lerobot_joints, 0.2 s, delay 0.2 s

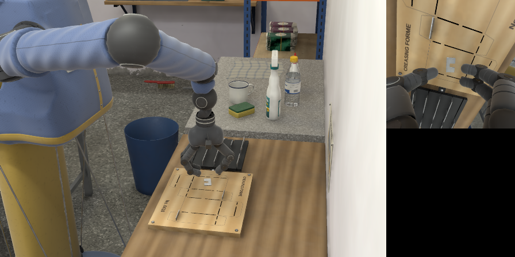R joints 107 23 -120 121 -62 2 -18, 608 -40 52, 0 1 -100, -92 -38 0, 46, tips 0 -38 164, 15 30 160, -15 30 160. Torso joints 711. Base. Camera 1135 -1424 936, -34 83 -44, 93 36 -4
{"j1.pos": 107.4, "j2.pos": 22.5, "j3.pos": -119.6, "j4.pos": 120.9, "j5.pos": -62.3, "j6.pos": 2.2, "j7.pos": -17.6, "grip.pos": 30, "thumb_x.pos": 0.0, "thumb_y.pos": -38.1, "thumb_z.pos": 163.9, "index_x.pos": 15.2, "index_y.pos": 29.9, "index_z.pos": 160.1, "middle_x.pos": -15.2, "middle_y.pos": 30.3, "middle_z.pos": 160.3, "t1.pos": 711.2, "forward.pos": 0.0, "left.pos": 0.0, "turn_left.pos": 0.0}

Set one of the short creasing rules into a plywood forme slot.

{"j1.pos": 107.0, "j2.pos": 22.5, "j3.pos": -120.6, "j4.pos": 120.7, "j5.pos": -61.5, "j6.pos": 1.4, "j7.pos": -18.0, "grip.pos": 27, "thumb_x.pos": 0.0, "thumb_y.pos": -37.9, "thumb_z.pos": 162.8, "index_x.pos": 15.2, "index_y.pos": 27.6, "index_z.pos": 160.1, "middle_x.pos": -15.2, "middle_y.pos": 27.9, "middle_z.pos": 160.0, "t1.pos": 711.5, "forward.pos": 0.0, "left.pos": 0.0, "turn_left.pos": 0.0}
